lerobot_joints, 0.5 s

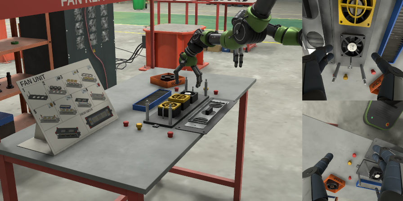R joints 11 -11 116 -32 -80 -127, 410 -345 177, 0 0 -100, -42 91 0, 97, tips 0 -58 146, 12 56 147, -12 57 147. L joints -37 27 56 -29 -53 -131, 582 -104 106, 0 0 -100, 100 0 0, 94, tips 0 56 145, 12 -55 147, -12 -55 147. Torso joints 836. Base. Camera -132 1615 647, 45 -83 -32, -88 -47 -1
{"right_j1.pos": 11.4, "right_j2.pos": -11.3, "right_j3.pos": 115.8, "right_j4.pos": -31.6, "right_j5.pos": -79.8, "right_j6.pos": -127.4, "right_grip.pos": 77, "right_thumb_x.pos": 0.0, "right_thumb_y.pos": -58.0, "right_thumb_z.pos": 145.6, "right_index_x.pos": 11.5, "right_index_y.pos": 56.1, "right_index_z.pos": 147.0, "right_middle_x.pos": -11.5, "right_middle_y.pos": 56.6, "right_middle_z.pos": 147.2, "left_j1.pos": -37.0, "left_j2.pos": 26.6, "left_j3.pos": 56.5, "left_j4.pos": -29.0, "left_j5.pos": -52.6, "left_j6.pos": -131.4, "left_grip.pos": 75, "left_thumb_x.pos": 0.0, "left_thumb_y.pos": 55.9, "left_thumb_z.pos": 145.2, "left_index_x.pos": 11.5, "left_index_y.pos": -55.3, "left_index_z.pos": 146.9, "left_middle_x.pos": -11.5, "left_middle_y.pos": -55.1, "left_middle_z.pos": 146.8, "t1.pos": 835.9, "forward.pos": 0.0, "left.pos": 0.0, "turn_left.pos": 0.0}

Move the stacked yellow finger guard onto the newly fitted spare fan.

{"right_j1.pos": 11.5, "right_j2.pos": -11.3, "right_j3.pos": 115.7, "right_j4.pos": -31.6, "right_j5.pos": -79.8, "right_j6.pos": -127.5, "right_grip.pos": 78, "right_thumb_x.pos": 0.0, "right_thumb_y.pos": -58.5, "right_thumb_z.pos": 145.5, "right_index_x.pos": 11.5, "right_index_y.pos": 56.5, "right_index_z.pos": 147.0, "right_middle_x.pos": -11.5, "right_middle_y.pos": 56.8, "right_middle_z.pos": 147.1, "left_j1.pos": -27.7, "left_j2.pos": 16.4, "left_j3.pos": 73.3, "left_j4.pos": -21.2, "left_j5.pos": -55.1, "left_j6.pos": -145.4, "left_grip.pos": 76, "left_thumb_x.pos": 0.0, "left_thumb_y.pos": 57.2, "left_thumb_z.pos": 145.2, "left_index_x.pos": 11.5, "left_index_y.pos": -56.7, "left_index_z.pos": 146.7, "left_middle_x.pos": -11.5, "left_middle_y.pos": -56.5, "left_middle_z.pos": 146.7, "t1.pos": 835.9, "forward.pos": 0.0, "left.pos": 0.0, "turn_left.pos": 0.0}
